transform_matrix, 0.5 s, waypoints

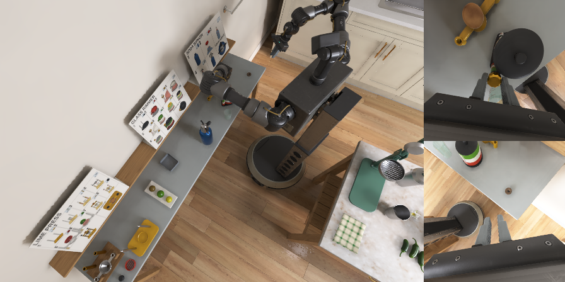R 458 -252 1044, 17 38 -91, 91 -41 0, 15. L 530 175 914, 1 1 -100, -70 -71 -1, 29. Base. Camera -133 793 2250, 32 -22 -92, -69 -72 -7
right matrix: 0.368 0.914 0.173 0.458 0.829 -0.406 0.384 -0.252 0.421 0.002 -0.907 1.044; gripper: 0.015
left matrix: 0.711 -0.703 0.005 0.530 -0.703 -0.711 0.007 0.175 -0.001 -0.008 -1.000 0.914; gripper: 0.029
base: 0.000 0.000 0.000

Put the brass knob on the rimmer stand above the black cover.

right matrix: 0.368 0.914 0.173 0.459 0.829 -0.406 0.385 -0.253 0.422 0.001 -0.907 1.044; gripper: 0.016
left matrix: -0.378 -0.926 0.009 0.530 -0.926 0.378 -0.001 0.174 -0.002 -0.009 -1.000 0.913; gripper: 0.000
